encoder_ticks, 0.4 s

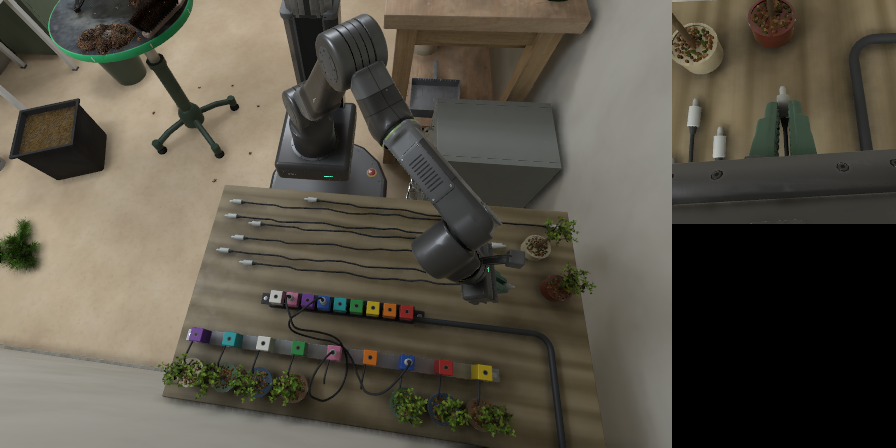R joints -37 44 49 37 62 115, 584 488 44, 1 68 -73, 100 2 4, 9. Torso joints 254. Base. Camera 784 221 740, -40 -11 -91, -11 99 -7
1621,2547,2611,2473,2755,3351,9,254,0,0,2048

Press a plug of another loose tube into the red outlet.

1568,2549,2465,2257,2924,3291,0,254,0,0,2048
